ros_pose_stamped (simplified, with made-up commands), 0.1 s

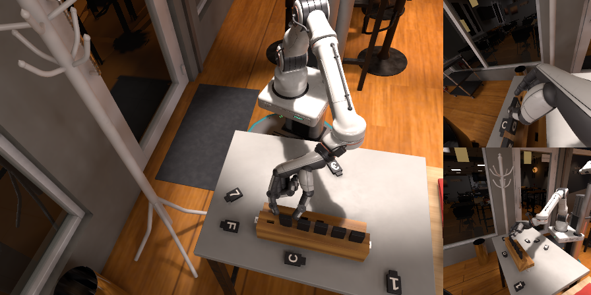R 724 317 1006, 73 23 -64, 27 -96 -4, 21, tips 22 37 176, 22 95 177, 9 64 89, -14 61 79, -31 60 72. Base. Camera 1116 496 1900, -44 -42 -79, -56 82 -13
pose: {position: {x: 0.7236, y: 0.3173, z: 1.0063}, orientation: {x: -0.899, y: -0.115, z: -0.417, w: 0.074}}
gripper: {position: 0.0212}
thumb: {thumb_x: 0.0216, thumb_y: 0.0367, thumb_z: 0.1760}
index: {index_x: 0.0223, index_y: 0.0945, index_z: 0.1773}
middle: {middle_x: 0.0089, middle_y: 0.0639, middle_z: 0.0890}
ring: {ring_x: -0.0145, ring_y: 0.0615, ring_z: 0.0789}
little: {little_x: -0.0315, little_y: 0.0598, little_z: 0.0722}
base: {forward: 0.0000, left: 0.0000, turn_left: 0.000}

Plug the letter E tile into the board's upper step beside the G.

pose: {position: {x: 0.7264, y: 0.3042, z: 1.0172}, orientation: {x: -0.896, y: -0.126, z: -0.419, w: 0.070}}
gripper: {position: 0.0236}
thumb: {thumb_x: 0.0216, thumb_y: 0.0347, thumb_z: 0.1760}
index: {index_x: 0.0223, index_y: 0.0975, index_z: 0.1773}
middle: {middle_x: 0.0089, middle_y: 0.0629, middle_z: 0.0960}
ring: {ring_x: -0.0145, ring_y: 0.0605, ring_z: 0.0809}
little: {little_x: -0.0315, little_y: 0.0598, little_z: 0.0762}
